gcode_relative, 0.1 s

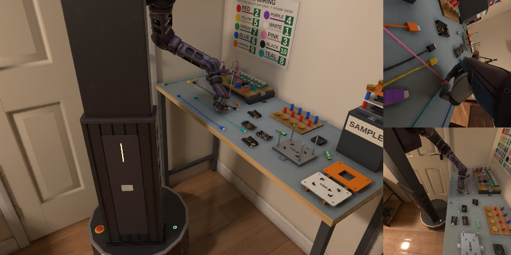R 107 -397 815, -28 29 -92, -72 -69 1, 0, tips 15 28 90, 16 46 92, 5 37 53, -9 35 48, -18 34 43. Base. Camera -1053 -221 1446, 85 -4 -53, -4 -100 1

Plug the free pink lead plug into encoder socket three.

G91 G1 X1.9 Y-12.4 Z3.6 A-1.3 B-0.9 C4.2 S0.0
